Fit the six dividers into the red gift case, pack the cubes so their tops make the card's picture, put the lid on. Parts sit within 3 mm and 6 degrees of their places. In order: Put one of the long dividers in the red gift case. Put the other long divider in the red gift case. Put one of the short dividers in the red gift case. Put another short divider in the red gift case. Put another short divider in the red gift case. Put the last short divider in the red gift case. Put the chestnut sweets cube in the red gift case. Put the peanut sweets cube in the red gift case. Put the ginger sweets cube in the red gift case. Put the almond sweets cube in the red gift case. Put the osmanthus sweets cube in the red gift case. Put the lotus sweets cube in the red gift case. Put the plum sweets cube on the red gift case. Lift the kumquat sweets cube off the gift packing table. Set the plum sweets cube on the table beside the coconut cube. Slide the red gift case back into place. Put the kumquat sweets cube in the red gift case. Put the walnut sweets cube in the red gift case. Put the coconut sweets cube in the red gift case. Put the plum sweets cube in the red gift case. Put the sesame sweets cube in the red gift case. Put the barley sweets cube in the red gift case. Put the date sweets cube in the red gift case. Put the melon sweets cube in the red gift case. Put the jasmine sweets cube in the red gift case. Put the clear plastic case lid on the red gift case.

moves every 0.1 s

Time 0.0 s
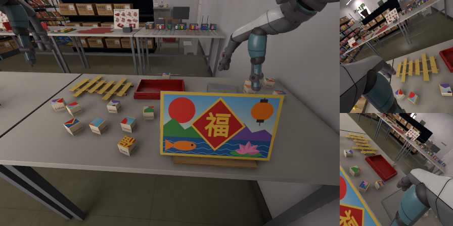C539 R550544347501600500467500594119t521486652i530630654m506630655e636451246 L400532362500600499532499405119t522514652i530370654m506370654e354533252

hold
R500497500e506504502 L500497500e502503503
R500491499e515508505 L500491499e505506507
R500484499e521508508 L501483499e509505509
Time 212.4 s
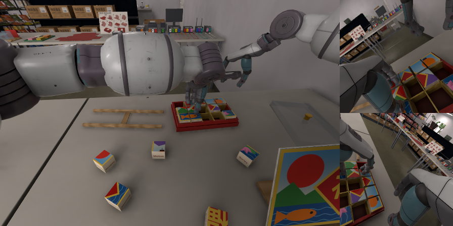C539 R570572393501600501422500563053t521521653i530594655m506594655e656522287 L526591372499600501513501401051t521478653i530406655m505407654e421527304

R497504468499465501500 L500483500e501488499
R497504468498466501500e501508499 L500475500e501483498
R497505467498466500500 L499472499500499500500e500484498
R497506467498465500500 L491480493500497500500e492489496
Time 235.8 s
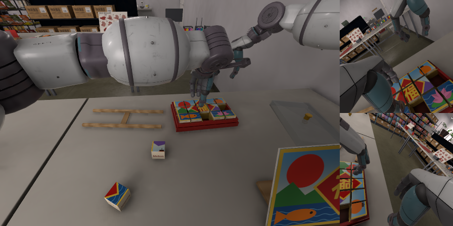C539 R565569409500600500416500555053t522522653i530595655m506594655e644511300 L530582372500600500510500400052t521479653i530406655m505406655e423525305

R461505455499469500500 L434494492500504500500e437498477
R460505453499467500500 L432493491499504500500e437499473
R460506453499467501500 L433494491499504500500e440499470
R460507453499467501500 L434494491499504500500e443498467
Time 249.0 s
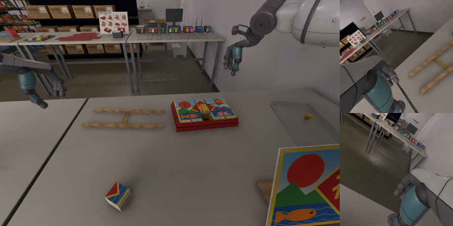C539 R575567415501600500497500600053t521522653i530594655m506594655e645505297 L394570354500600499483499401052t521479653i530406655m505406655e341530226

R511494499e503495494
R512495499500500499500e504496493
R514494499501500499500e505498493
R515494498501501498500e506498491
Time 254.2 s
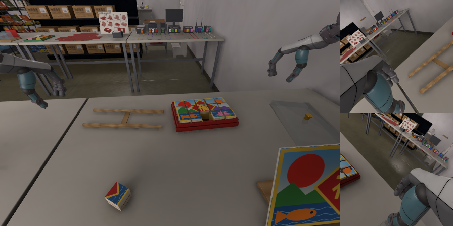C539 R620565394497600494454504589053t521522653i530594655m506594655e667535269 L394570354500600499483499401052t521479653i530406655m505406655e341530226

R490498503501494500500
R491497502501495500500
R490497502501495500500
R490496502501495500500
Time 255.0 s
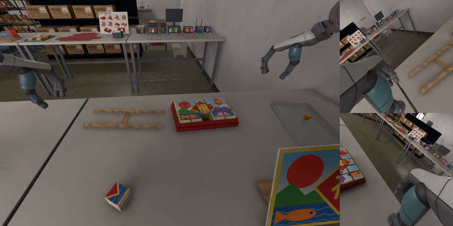C539 R613563396498600497441501581053t521522653i530594655m506594655e665537274 L394571355500600499483499401052t521479653i530406655m505406655e341530226

R492497502500496499500
R493496502501496499500
R494497502501497500500
R495496501501497500500
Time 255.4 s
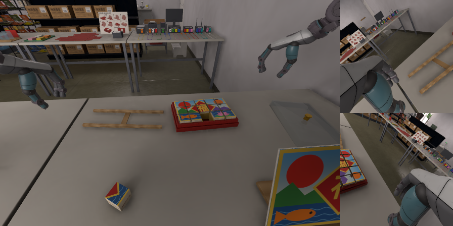C539 R610561397499600498437501578053t521522653i530594655m506594655e664538277 L394571354500600499483499401052t521479653i530406655m505406655e342530226

R495496501501497500500
R495497501501497499500
R496497501
R496497501500498500500
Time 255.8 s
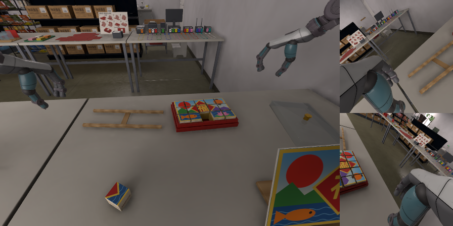C539 R608560397499600499434500575053t521522653i530594655m506594655e663539278 L394571354500600499483499401052t521479653i530406655m505406655e341530226

R497497501500498500500
hold
R499499500500499500500
R499499500
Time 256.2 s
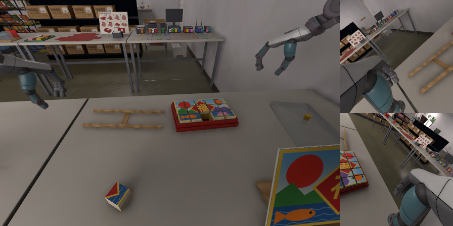C539 R607559398500600499433500574053t521522653i530594655m506594655e662539279 L394571354500600499483499401052t521479653i530406655m505406655e341530226

R499499500
hold
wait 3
R499499500
hold
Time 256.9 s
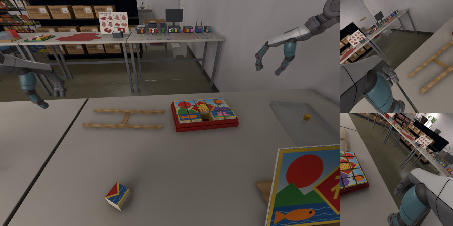C539 R607559398499600499432500574053t521522653i530594655m506594655e662539280 L394571354500600499483499401052t521479653i530406655m505406655e341530226

hold
Re502495497
hold
hold
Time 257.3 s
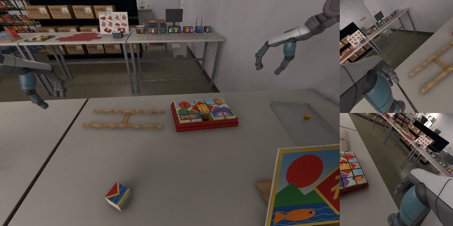C539 R607558398499600500432500574053t521522653i530594655m506594655e662538280 L394571354500600499483499401052t521479653i530406655m505406655e341530226

R501499500 L500498500
R501495500501500500500e500497500 L500494500e501506502
R500489500e500494500 L500488500e502509503
R500483499e499489501 L500483500e503505503
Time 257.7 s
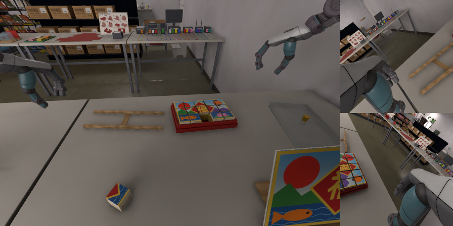C539 R607558398499600500432499574053t521522653i530594655m506594655e662540280 L394570355500600499483499401052t521479653i530406655m505406655e341535227

R500479499e498485502 L500479500e503498503
R500474500e497485504 L500475499e504496503
R499470500e496486505 L500472500500500501500e504495504
R499474500e497485504 L499473500e504491503
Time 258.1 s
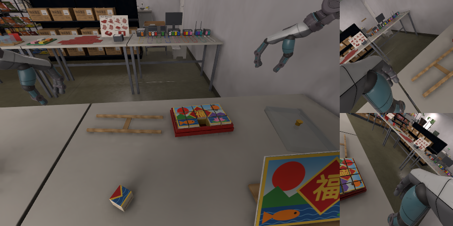C539 R606556400499600500432499574053t521522653i530594655m506594655e660544284 L393568357499600500483500401052t521479653i530406655m505406655e342542231

R500479500e498485502 L500479500e504490502
R500479500e498485502 L500479500e503488501
R500480500e498485502 L500480501e503488501
R500479500e498485502 L500480500e503488502
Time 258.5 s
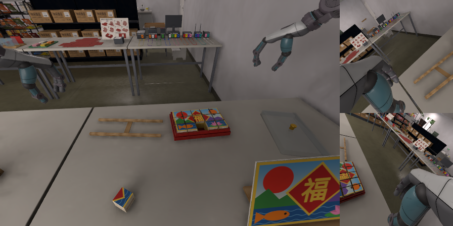C539 R605556402499600500432499574053t521522653i530594655m506594655e659546286 L392568359499600499483499401052t521479653i530406655m505406655e343546234

R500482500e498486502 L500482500e503489501
R500479500e497486502 L500479500e503488501
R500477500e497484502 L500477500e504486501
R500475500e497482502 L500475500e504484501
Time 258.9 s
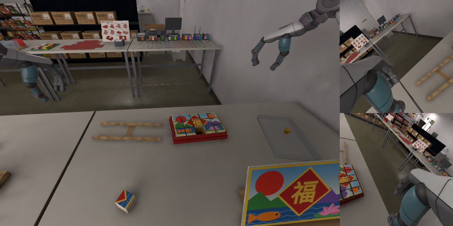C539 R605556404499600500432499574053t521522653i530594655m506594655e657548289 L392568361499600500483499401052t521479653i530406655m505406655e344549236

R500476500e497481502 L500476500e504484501
R499475500e497481503 L500475500e504484502
R499477501e497482502 L500476500e504484501
R500476501e497483502 L500476500e504484501
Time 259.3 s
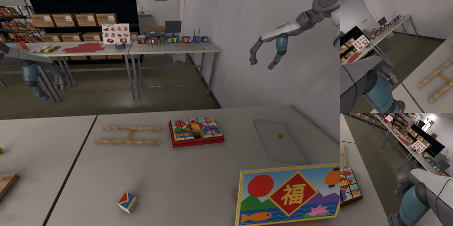C539 R604557407499600500432499574053t521522653i530594655m506594655e655551293 L391568364499600500483499401052t521479653i530406655m505406655e344553239

R501477500e497483501 L500477500e504484501
R500477500e497483501 L500477500e504485501
R500479500e497484501 L500480500e504486500
R500480500e497485501 L500480500e505486501
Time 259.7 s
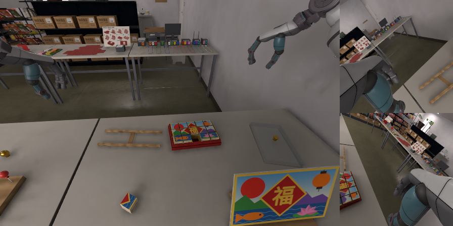C539 R603557409499600500432499574053t521522653i530594655m506594655e653554296 L390569366499600500483499401052t521479653i530406655m505406655e345557243

R500481500e497485501 L500481501e506487500
R500481500e496484501 L500481501e506487500
R499485500e496485500 L500486500e507488499
R500490500e497488500 L500491500e507493499
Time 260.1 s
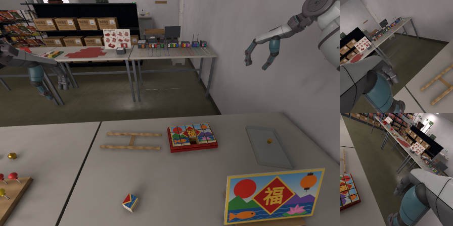C539 R602560413499600500433499574053t521522653i530594655m506594655e650557300 L389572370499600500483499401052t521479653i530406655m505406655e347560246

R499497501e496496501 L500497500e506501501
R500502501499500499500 L500503500499500500500e504507502
hold
L500498501
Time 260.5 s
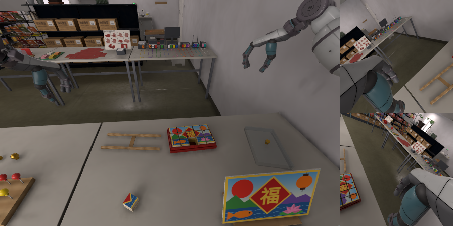C539 R601563414500600499433500574053t521522653i530594655m506594655e649560302 L388576371499600499483499401052t521479653i530406655m505406655e348565248

hold
R500498499
hold
R499500500
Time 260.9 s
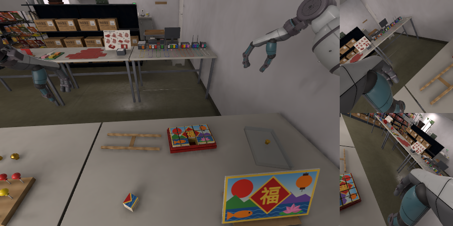C539 R601563415500600500433500574053t521522653i530594655m506594655e648560302 L388575372499600499483499401052t521479653i530406655m505406655e348565248

R498501501500499500500
R496503501500497500500
R494505501500496500500e499498502
R491508502500496500500e500495501
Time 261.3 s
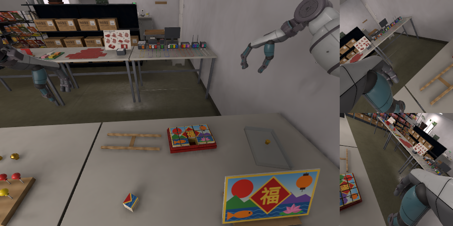C539 R599565415500600499430501571053t521522653i530594655m506594655e648560302 L388575371499600499483499401052t521479653i530406655m505406655e348565248

R490509502500495500500e500494501
R488511502500494500500e499495503
R487514502499493500500e498495504
R487515503499492500500e498494504
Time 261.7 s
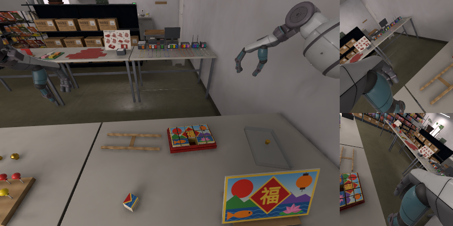C539 R594570416501600498424501564053t521522653i530594655m506594655e648558303 L388575371499600499483499401052t521479653i530406655m505406655e348565248

R486516503499492500500e498492504
R486519502499491500500e498492504
R486520501499491500500e499491502
R488521501500491500500e499492503
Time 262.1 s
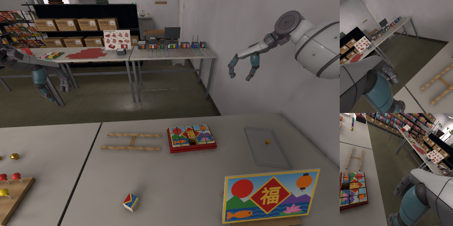C539 R588577417501600497416503554053t521522653i530594655m506594655e647554305 L388575371499600499483499401052t521479653i530406655m505406655e348565248

R489523501499492501500e499492502
R491524501499492501500e498491504
R493524500499492501500e499490502
R495525500500492501500e500489501
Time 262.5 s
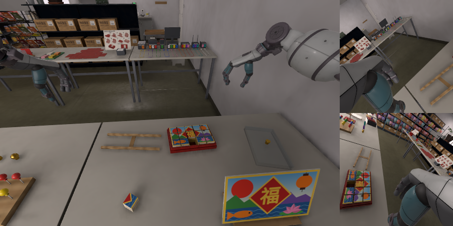C539 R585586417501600496411502545053t521522653i530594655m506594655e646551307 L388575371499600499483499401052t521479653i530406655m505406655e348565248

R497525500500493501500e500490501
R499525499500494501500e500491501
R502525499500495501500e500490501
R505524499500496501500e500490501
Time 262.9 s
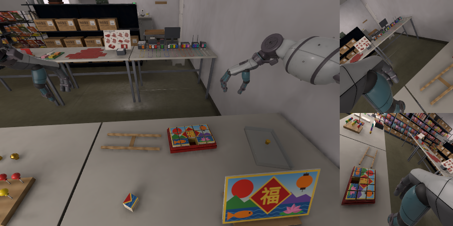C539 R584596417500600496407501537053t521522653i530594655m506594655e646547307 L388575371499600499483499401052t521479653i530406655m505406655e348565248

R507524499500496501500e501491498
R509524498501497501500e502492498
R511522499501498500500e502492497
R513520499501498500500e501491499
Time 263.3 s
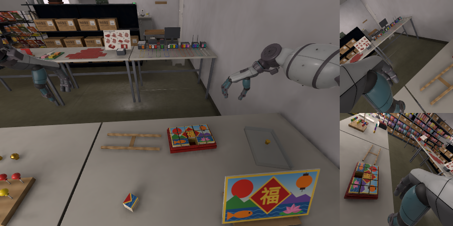C539 R588607417499600497406500533053t521522653i530594655m506594655e646544306 L388575372499600499483499401052t521479653i530406655m505406655e348565248

R513519498e501492499
R514519498e501493499
R514516499501500500500e502494497
R514514499e501494499
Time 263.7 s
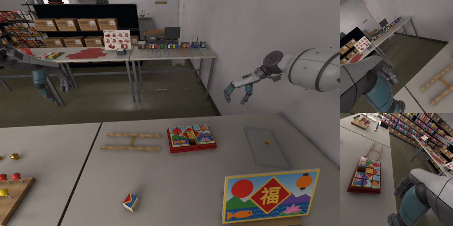C539 R594614416499600498405500532053t521522653i530594655m506594655e647541306 L388575371499600499483499401052t521479653i530406655m505406655e348565248

R514513498501500500500e502495497
R512511498e501495499
R511509498501500500500e502496497
R509507499e501498499
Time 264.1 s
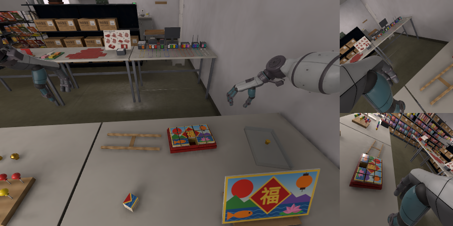C539 R598618415499600499405499532053t521522653i530594655m506594655e647539305 L388575371499600499483499401052t521479653i530406655m505406655e348565248

R508505500501500499500e501499499
R505505499e500497500
Re500497500
hold
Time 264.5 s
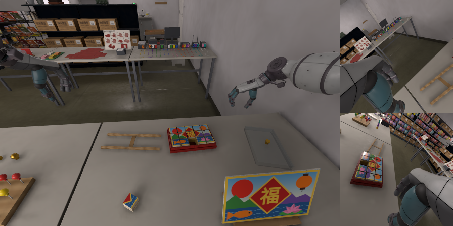C539 R600619415499600500405499532053t521522653i530594655m506594655e648538305 L388575371499600499483499401052t521479653i530406655m505406655e348565248

R500500500
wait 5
R501501500
hold
hold
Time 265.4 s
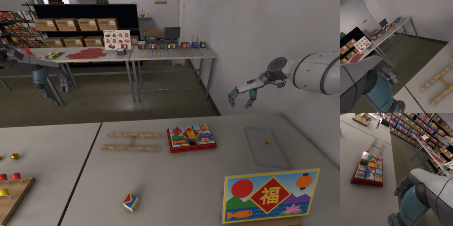C539 R600620415500600500405500532053t521522653i530594655m506594655e648538305 L388575371499600499483499401052t521479653i530406655m505406655e348565248

hold
R506504492 L507507493500501500500
R515509482500501500500 L516515485500502500500
R527517470500502500500 L527526474500503500500
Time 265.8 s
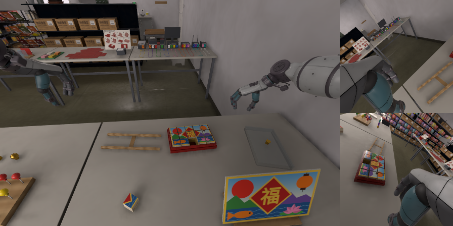C539 R604622411500600500405500533053t521522653i530594655m506594655e650539301 L392579368499600499481499402052t521479653i530406655m505406655e348567246

R534520461500503501500 L535530467500504500500
R539524455500503501500 L540536462500505499500
R540525454 L540537462500505499500
R540526455500502500500 L540539462500505499500e496515476
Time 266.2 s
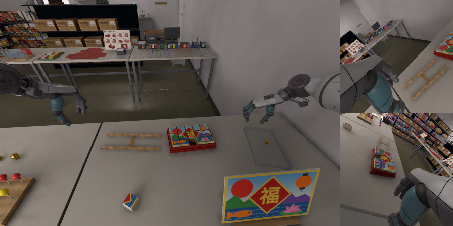C539 R618631396499600500407499536053t521522653i530594655m506594655e660544285 L406591355499600500476500403052t521479653i530406655m505406655e345574236

R539526455500503500500 L540539463499505500500e496513478
R538526457500503500500 L540539462499505500500
R534526462499502500500 L540538462499505499500
R522526475e505505482 L540538462500505499500
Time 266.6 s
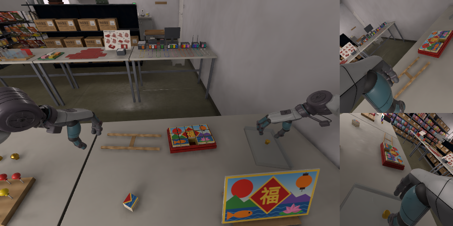C539 R633641379499600501408499539053t521522653i530594655m506594655e667547268 L422607339499600500470499405052t521479653i530406655m505406655e344580228

R510523489499501500500e500505496 L540539463500505499500
R501515499 L540540463499504500500
R499505502500500500500 L540538463499504500500
L541539462499505500500
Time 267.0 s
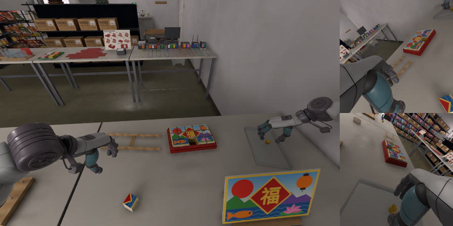C539 R635648376499600500408499540053t521522653i530594655m506594655e668548267 L438622324499600500464499407052t521479653i530406655m505406655e346588222

L540538461500505499500e508522490
L540538461500505499500e509522490
L539538463500505500500
L533538469500504500500
